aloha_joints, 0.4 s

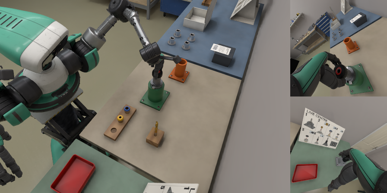R joints 156 63 -88 105 -86 114 -122, 414 -294 1234, 0 0 -100, 93 -36 0, 96, tips 15 -12 123, 21 106 124, 4 106 125, -13 107 122, -28 104 102. L joints 165 40 -140 98 110 -115 141, 461 327 1075, -1 1 -100, 33 -94 -1, 46, tips 15 -13 125, 23 -75 126, 7 -75 126, -10 -40 66, -21 -39 59. Torso joints 172. Base. Camera 796 -253 1708, -36 52 -78, 81 59 1
[2.871, 0.700, -2.445, 1.713, 1.913, -2.010, 2.458, 0.48, 0.015, -0.013, 0.125, 0.023, -0.075, 0.126, 0.007, -0.075, 0.126, -0.010, -0.040, 0.066, -0.021, -0.039, 0.059, 2.725, 1.102, -1.533, 1.839, -1.510, 1.993, -2.130, 1.00, 0.015, -0.012, 0.123, 0.021, 0.106, 0.124, 0.004, 0.106, 0.125, -0.013, 0.107, 0.122, -0.028, 0.104, 0.102, 0.172, 0.000, 0.000, 0.000]

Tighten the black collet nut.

[2.872, 0.718, -2.432, 1.732, 1.889, -2.006, 2.425, 0.29, 0.017, -0.038, 0.120, 0.023, -0.064, 0.124, 0.006, -0.064, 0.123, -0.010, -0.040, 0.063, -0.021, -0.039, 0.057, 2.725, 1.101, -1.533, 1.840, -1.509, 1.993, -2.129, 1.00, 0.015, -0.012, 0.123, 0.021, 0.106, 0.124, 0.004, 0.106, 0.125, -0.013, 0.107, 0.122, -0.028, 0.104, 0.102, 0.172, 0.000, 0.000, 0.000]
